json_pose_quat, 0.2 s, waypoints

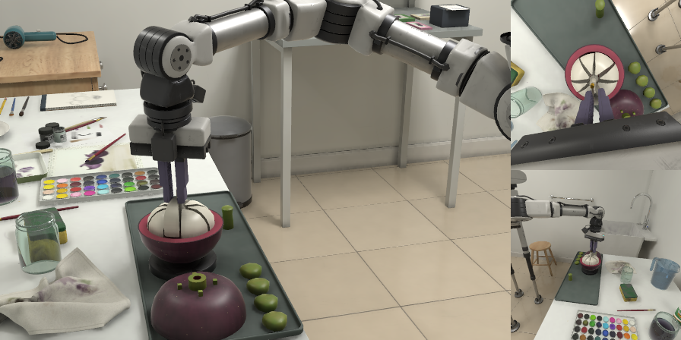R 798 44 139, -1 -10 -99, -98 18 -1, 10. Camera 694 1032 568, -2 -93 -37, -100 2 -1
{"arm": {"position": [0.798, 0.044, 0.139], "rotation": [0.037, 0.637, -0.769, 0.036], "gripper": 0.010}}

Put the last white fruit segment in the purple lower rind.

{"arm": {"position": [0.798, 0.044, 0.129], "rotation": [0.037, 0.637, -0.769, 0.037], "gripper": 0.008}}
